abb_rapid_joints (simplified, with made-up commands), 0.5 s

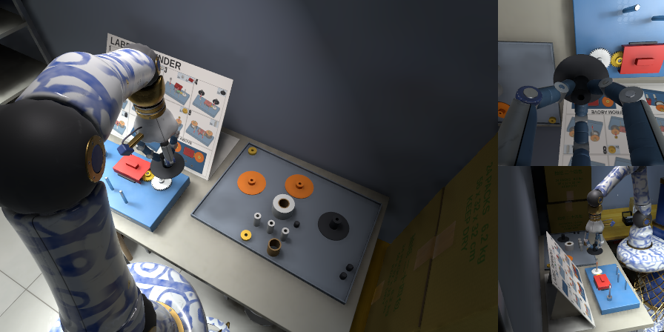R joints 16 6 25 112 -4 62 -28, 431 43 176, 0 -1 -100, 79 62 -1, 17, tips 0 -16 146, 14 9 146, -14 8 145. Torso joints 506. Camera -12 -192 756, 61 5 -79, 12 -99 4
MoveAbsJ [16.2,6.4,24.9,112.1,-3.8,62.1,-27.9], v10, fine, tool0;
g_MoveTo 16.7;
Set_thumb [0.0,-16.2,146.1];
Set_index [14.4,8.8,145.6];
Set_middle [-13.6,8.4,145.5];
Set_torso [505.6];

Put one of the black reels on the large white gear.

MoveAbsJ [12.0,10.8,27.0,109.3,-5.7,61.1,-23.3], v100, fine, tool0;
g_MoveTo 2.0;
Set_thumb [0.0,-0.3,138.7];
Set_index [-2.6,-3.7,135.1];
Set_middle [2.3,-4.2,135.5];
